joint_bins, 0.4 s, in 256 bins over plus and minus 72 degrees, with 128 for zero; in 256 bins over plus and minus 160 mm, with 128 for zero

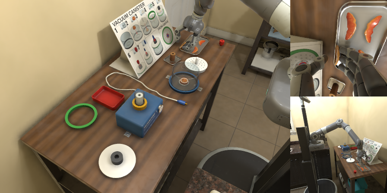R joints 3 63 -46 91 59 56 82, 625 -331 32, 24 1 -97, -97 -4 -24, 32, tips 0 -44 176, 30 11 178, 0 11 178, -30 11 178. Torso joints 856. Base. Camera 246 751 776, 35 -59 -73, -86 -51 0

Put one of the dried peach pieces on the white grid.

128 128 128 128 128 128 128 13 128 146 128 128 128 128 128 128 128 128 128 128 128 128 128 128
